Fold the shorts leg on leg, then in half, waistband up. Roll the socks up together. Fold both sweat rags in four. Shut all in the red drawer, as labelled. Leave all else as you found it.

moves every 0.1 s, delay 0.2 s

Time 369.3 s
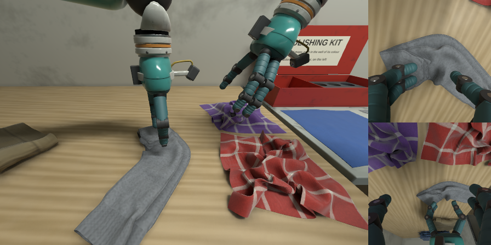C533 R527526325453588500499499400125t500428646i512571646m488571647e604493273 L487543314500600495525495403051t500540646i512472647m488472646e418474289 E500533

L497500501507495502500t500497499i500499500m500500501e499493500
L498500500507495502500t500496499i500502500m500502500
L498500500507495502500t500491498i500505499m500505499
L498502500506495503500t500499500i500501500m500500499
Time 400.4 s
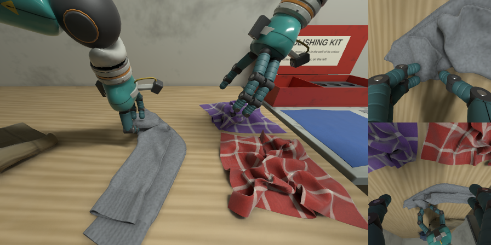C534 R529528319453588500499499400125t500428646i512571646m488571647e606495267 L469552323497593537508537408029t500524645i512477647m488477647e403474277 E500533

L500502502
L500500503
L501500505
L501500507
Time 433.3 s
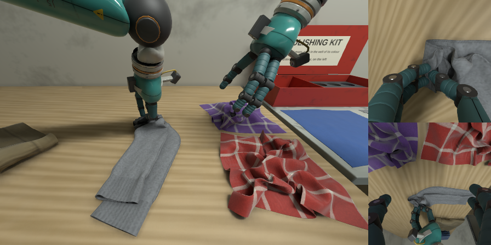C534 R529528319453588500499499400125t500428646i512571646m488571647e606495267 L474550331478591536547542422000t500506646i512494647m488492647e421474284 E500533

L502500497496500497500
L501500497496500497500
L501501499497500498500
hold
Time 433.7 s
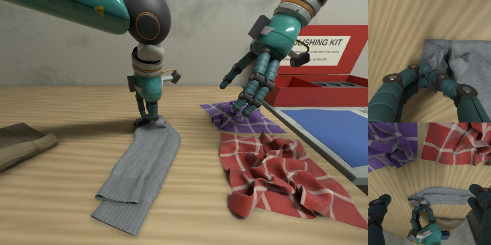C534 R529528319453588500499499400125t500428646i512571646m488571647e606495267 L475550330481593532548537420000t500506646i512494647m488492647e420474284 E500533

hold
hold
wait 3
L500500499498500499500t500476485i500518490m500519490
L500499498497500498500t500493494i500503496m500505496
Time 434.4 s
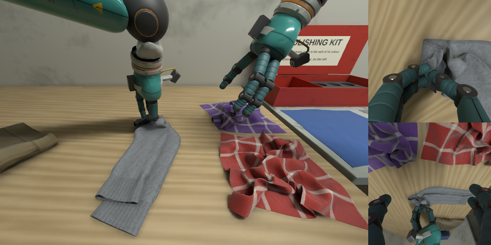C534 R529528319453588500499499400125t500428646i512571646m488571647e606495267 L475550330482594529548534419000t500506646i512494647m488492647e420474284 E500533

L501499498495500497500t500513499i500487499m500488499
L501499497493501496500t500521500i500481500m500482500
L501499497492501496500t500523501i500479501m500480501
L501499497492500496500t500513500i500488500m500488500
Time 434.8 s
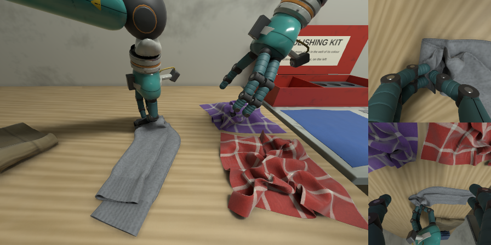C534 R529528319453588500499499400125t500428646i512571646m488571647e606495267 L476550329485596525549529418000t500508645i512492646m488491646e419474283 E500533

L502499497493500495500t500504500m500496500
L501499497493500495500i500499500
L501499497493500496500i500501500
L502499497493500496500
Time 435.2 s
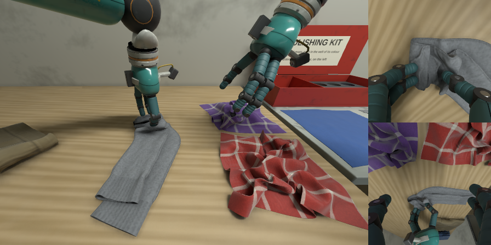C534 R529528319453588500499499400125t500428646i512571646m488571647e606495267 L477550328492599514550516415038t500528645i512473646m488473646e418475283 E500533

L502499497493500496500
L502498498493500496500
L501499498494500497500
L501499498496500497500
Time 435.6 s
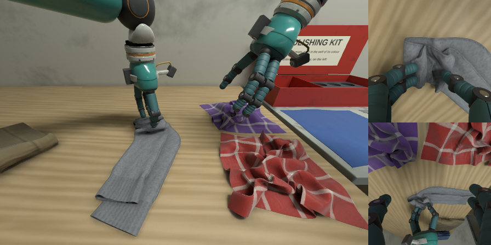C534 R529528319453588500499499400125t500428646i512571646m488571647e606495267 L477549326498600504551504414037t500528646i512474646m488474647e418476283 E500533

hold
hold
hold
L500497500497500499500
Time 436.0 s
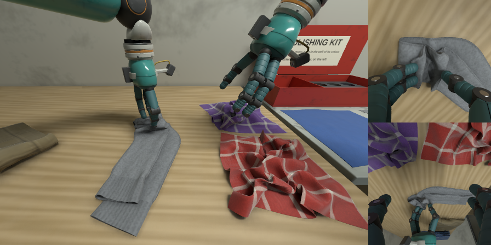C534 R529528319453588500499499400125t500428646i512571646m488571647e606495267 L478549325502600497551497414036t500528646i512474646m488474647e418477283 E500533

L500494500495500498500
L500492500494500497500
L500492500495500497500
L500492500495499497500
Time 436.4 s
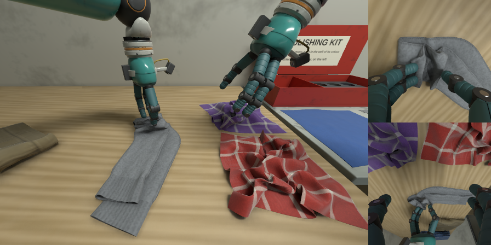C534 R529528319453588500499499400125t500428646i512571646m488571647e606495267 L478547325503600494551493414036t500528646i512474646m488474647e418477283 E500533

L501493500495499497500
L501496500496500498500
hold
L500500500500500500500
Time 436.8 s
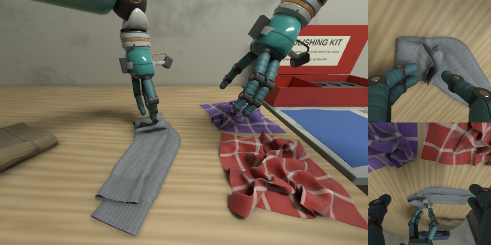C534 R529528319453588500499499400125t500428646i512571646m488571647e606495267 L478544325508599486551484415036t500528646i512474646m488474647e419476283 E500533

hold
L499500501
L498500504
L496500509499500499500
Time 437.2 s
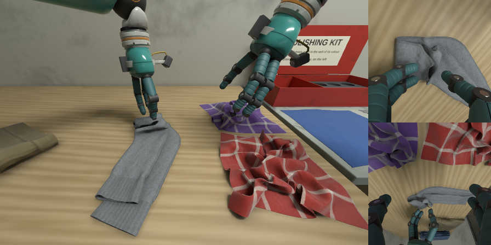C534 R529528319453588500499499400125t500428646i512571646m488571647e606495267 L478544325509598485550482415036t500528646i512474646m488474647e419476283 E500533

L494501515498500498500
L492502518497500498500
L491502518497500498500
L493502515497500498500
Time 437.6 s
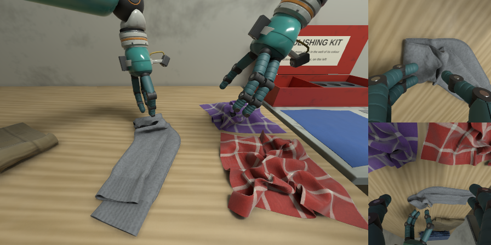C534 R529528319453588500499499400125t500428646i512571646m488571647e606495267 L476544330511598483550480416036t500528646i512474646m488474647e421477284 E500533

L495503510498500499500
L497503506498500499500
L499504503
L499505502
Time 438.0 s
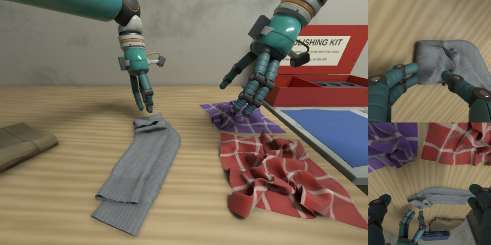C534 R529528319453588500499499400125t500428646i512571646m488571647e606495267 L473545336513597478549474417036t500528646i512474646m488474647e428478285 E500533

L499507501499500500500
L500508501
L500509500499500499500
L499510501
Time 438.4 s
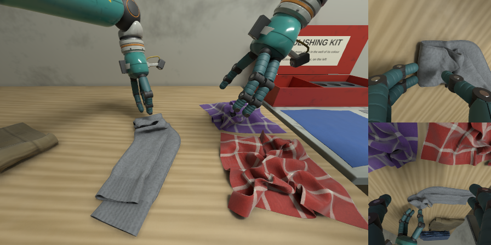C534 R529528319453588500499499400125t500428646i512571646m488571647e606495267 L473547336514596477549473417036t500528646i512474646m488474647e429479285 E500533

L499511501
L500511500499500500500
L500510500
L500507500
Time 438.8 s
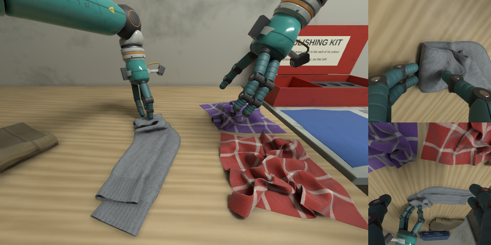C534 R529528319453588500499499400125t500428646i512571646m488571647e606495267 L473552337514596476549472418036t500528646i512474646m488474647e431482285 E500533

L500504500
hold
hold
hold
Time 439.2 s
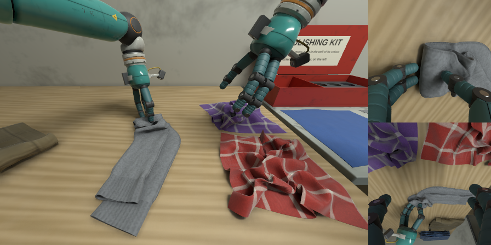C534 R529528319453588500499499400125t500428646i512571646m488571647e606495267 L473555337515596475549471418036t500528646i512474646m488474647e433484285 E500533

L501500499499500499500t500495500i500504500m500505500
hold
L501500498498500499500t500495500i500504500m500505500
L502500498498500499500t500495500i500504500m500505500
L502500498499500499500t500499500i500500501m500501500
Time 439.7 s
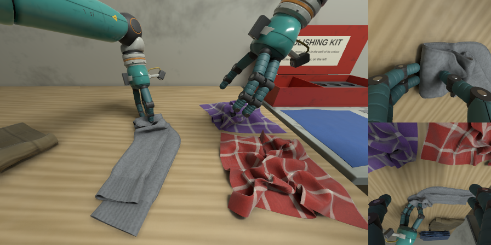C534 R529528319453588500499499400125t500428646i512571646m488571647e606495267 L473555336515595474549470418029t500524646i512477646m488478647e433484285 E500533

L501500498499500499500t500490496i500507498m500508497
L501500498498500499500t500481492i500515495m500515495
L502500498498500499500t500481492i500515495m500515495
L502500499499500499500t500490496i500509497m500509497
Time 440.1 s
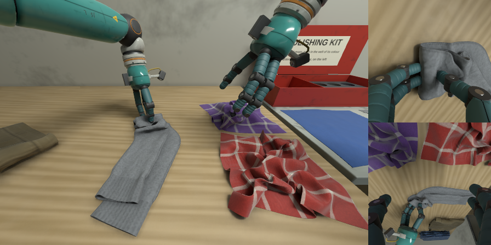C534 R529528319453588500499499400125t500428646i512571646m488571647e606495267 L474555335517594472548467419017t500517644i512481646m488483645e434484285 E500533

Lt500497500i500503500m500504500
Lt500500502i500501501m500501501
Lt500501502i500500501m500500501
Li500500501
Lt500501501
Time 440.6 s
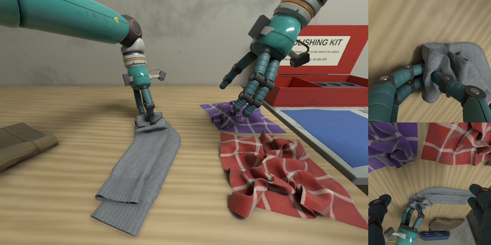C534 R529528319453588500499499400125t500428646i512571646m488571647e606495267 L474555335518594470548465419005t500510642i512487645m488489645e435485285 E500533

Lt500501501i500500501m500500501
Lt500502501m500499501
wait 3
L500500499503500502500t500499500m500501500
L501499498506500504500t500495499i500504499m500504499
L501499497507500504500t500491496i500507497m500507497
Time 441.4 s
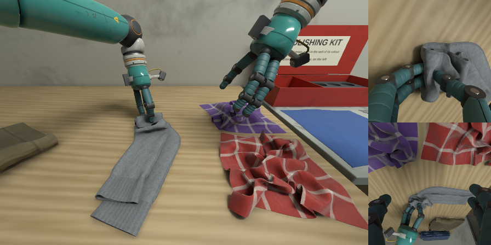C534 R529528319453588500499499400125t500428646i512571646m488571647e606495267 L474555335518594470548466419010t500513645i512486646m488487646e435485285 E500533

L501499497507500504500t500489496i500509497m500509497
L501499497507499504500t500490496i500508497
L502499497507500504500
L502499497507500505500i500508497m500508497
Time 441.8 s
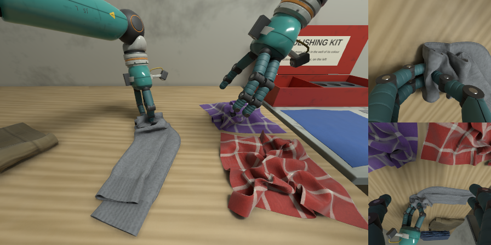C534 R529528319453588500499499400125t500428646i512571646m488571647e606495267 L475554334511598481550478416004t500510644i512489646m488490646e426482284 E500533

L502499497506500504500
L501499499504500502500
L500500499
hold
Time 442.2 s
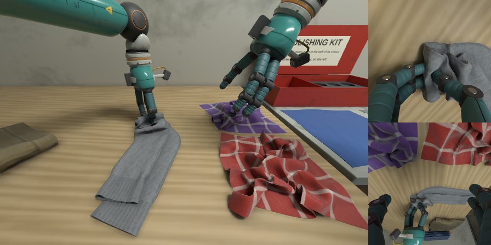C534 R529528319453588500499499400125t500428646i512571646m488571647e606495267 L475554333506599491551489415003t500510644i512489646m488489646e423481284 E500533

hold
hold
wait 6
L500497500502500501500
L500494500504500503500
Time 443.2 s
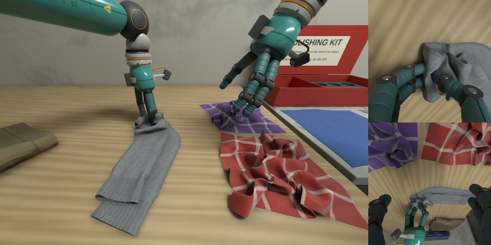C534 R529528319453588500499499400125t500428646i512571646m488571647e606495267 L475554332505599491551490415003t500510644i512489646m488489646e423481284 E500533

L500491500507500504500
L501490500509500505500
L501489500509500505500
L501490500509500506500
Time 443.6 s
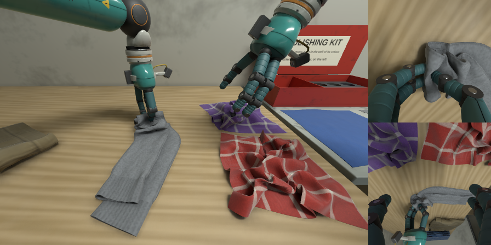C534 R529528319453588500499499400125t500428646i512571646m488571647e606495267 L475552332502600497551496414003t500510644i512489646m488490646e421478284 E500533

L500492499509500506500
L501492499510500506500
L501493499511500506500t500491496
L501493499511500506500
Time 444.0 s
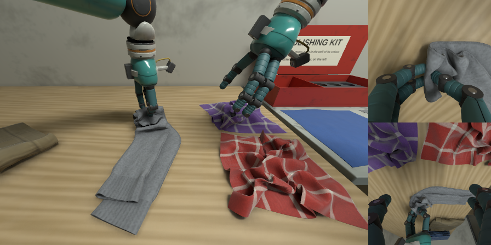C534 R529528319453588500499499400125t500428646i512571646m488571647e606495267 L476547333493599511551513415003t500509644i512489646m488490646e420474284 E500533

L501494498510500507500
L501494498510500507500
L502495498511500506500
L502496497511500506500
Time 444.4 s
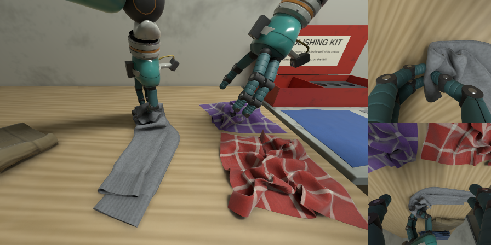C534 R529528319453588500499499400125t500428646i512571646m488571647e606495267 L476544332484595527549531418003t500509644i512489646m488489646e420471284 E500533

L502498497509500505500
L501498499506500504500
hold
L500499500
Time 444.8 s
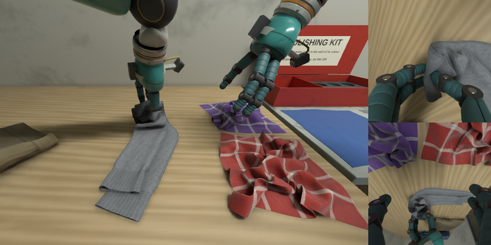C534 R529528319453588500499499400125t500428646i512571646m488571647e606495267 L476543332476588541545547424003t500509644i512488646m488489646e422469285 E500533

hold
hold
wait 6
L501500500503500501500
L501500499505501503500
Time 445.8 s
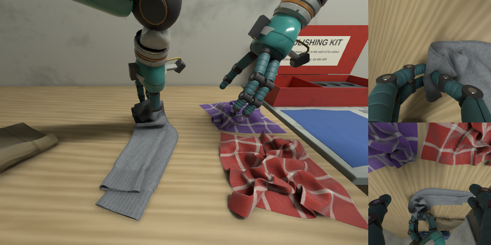C534 R529528319453588500499499400125t500428646i512571646m488571647e606495267 L476542332475587543544550425003t500509644i512488646m488489646e423469285 E500533

L501500498508502505500
L502500497510503505500
L503500496511503506500
L502500496511503506500
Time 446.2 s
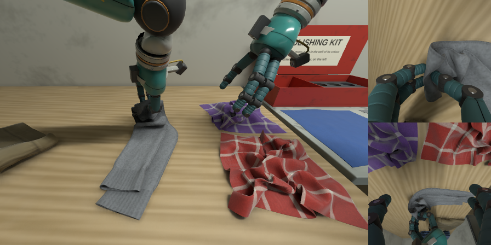C534 R529528319453588500499499400125t500428646i512571646m488571647e606495267 L476542331472582549541557429003t500509644i512488646m488489646e424469285 E500533

L502500496510503506500
L502501496510503506500
L502501496509503505500
L502501495508503504500m500509497
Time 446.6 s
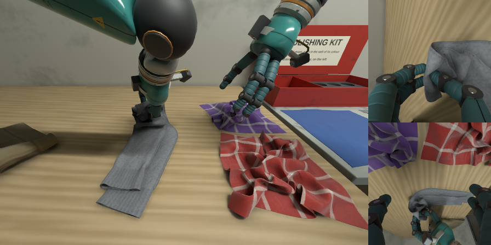C534 R529528319453588500499499400125t500428646i512571646m488571647e606495267 L477542330468569564531572438003t500509644i512488646m488489646e429470286 E500533

L502501494507504503500
L502502493505504502500e505499501
L502503493505504502500t500491496e506497501
L503503492505505502500e508497501
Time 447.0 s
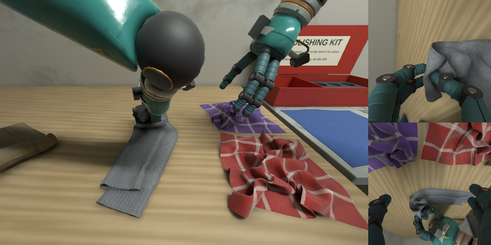C534 R529528319453588500499499400125t500428646i512571646m488571647e606495267 L478542328468560573525580445003t500509644i512488646m488490646e431471286 E500533

L504504491505505502500e510497501
L503504491505504502500e511498501
L502503493504503502500e510497501
L502502495502502501500e509497500
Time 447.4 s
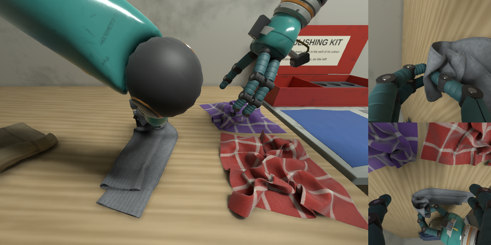C534 R529528319453588500499499400125t500428646i512571646m488571647e606495267 L479543325471554579519584450003t500509644i512488646m488490646e434470286 E500533

L501501497501501501500e505498500
Le502499500
L500501500500500500500
hold
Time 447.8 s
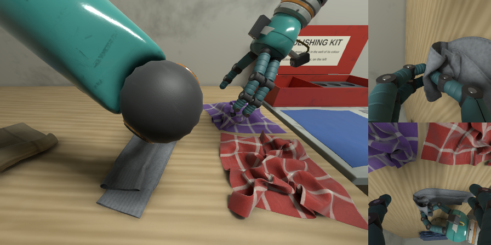C534 R529528319453588500499500400125t500428646i512571646m488571647e606495266 L480544322473550582515587453003t500509644i512488646m488490646e438469287 E500533

hold
hold
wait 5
L500500498500502500500e501495500
L500500496499504499500e501491500
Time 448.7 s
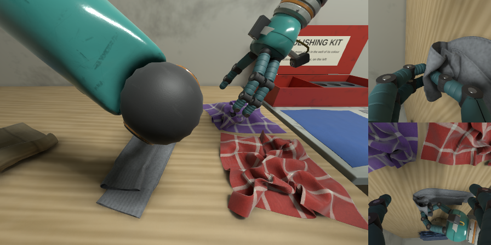C534 R529528319453588500499499400125t500428646i512571646m488571647e606495267 L480544322473550582515587453003t500509644i512488646m488490646e438469287 E500533

L500500494498505499500e500488500
L500501493497506500500e498488500
L500500493497507499500e495490499
L500502492497507499500
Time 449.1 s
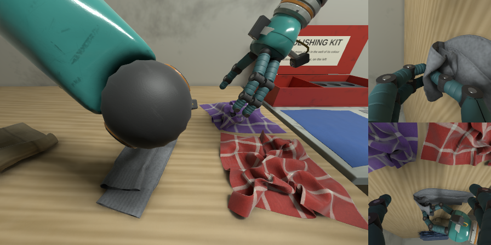C534 R529528319453588500499499400125t500428646i512571646m488571647e606495267 L480544320479552583512585449003t500509644i512488646m488490646e438464287 E500533

L500502492497507499500
L500502492496507500500
L499501493496507500500
L499502493495507499500
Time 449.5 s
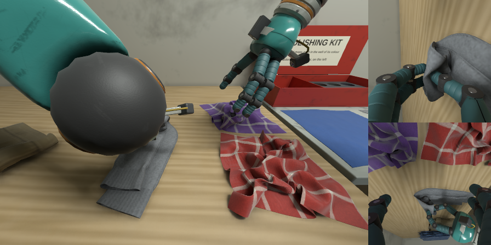C533 R527526325453588500499499400125t500428646i512571646m488571647e604493273 L479543323488556582509583445003t500509644i512488646m488490646e434460293 E500533

L499503493495506499500
L499503493495506500500
L499504493495506500500
L498504494495506500500e486501498
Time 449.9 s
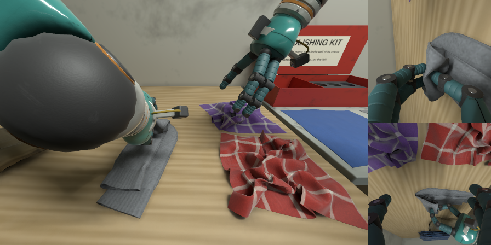C533 R527526325453588500499499400125t500428646i512571646m488571647e604493273 L479544320496561579504579439003t500509644i512489646m488490646e430457292 E500533

L499503495496505500500e487502498
L499502496497503500500
L500501498499502500500
hold
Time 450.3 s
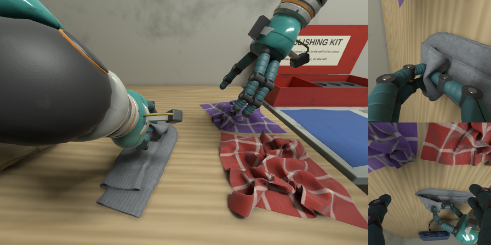C534 R529528319453588500499499400125t500428646i512571646m488571647e606495267 L480548311502566575498575434003t500509644i512489646m488490646e426459285 E500533

hold
hold
L500500501499500500500
L500500503498501500500
L500501505497502500500
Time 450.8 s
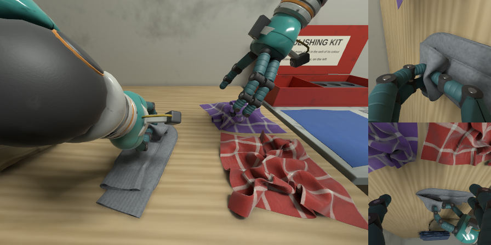C534 R529528319453588500499499400125t500428646i512571646m488571647e606495267 L480548311503567574497574433003t500509644i512489646m488490646e425459285 E500533

L500501505496502500500
L500501506495502501500
L500501506495502501500
L500501506495502500500
